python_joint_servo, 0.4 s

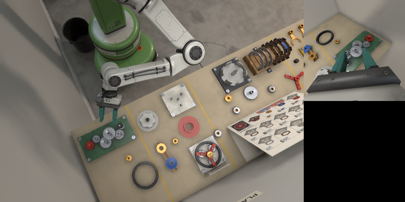R joints -36 61 107 135 -11 -75 114, 680 -274 129, 64 -48 -60, -60 -80 0, 48. Torso joints 524. Camera 880 -158 1073, -19 10 -98, 45 89 1
arm.servo_j([-0.633, 1.072, 1.860, 2.356, -0.193, -1.314, 1.990])
arm.gripper.move(0.048)
torso.move(0.524)

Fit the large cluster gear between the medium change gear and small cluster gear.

arm.servo_j([-0.652, 1.081, 1.863, 2.410, -0.198, -1.351, 1.983])
arm.gripper.move(0.059)
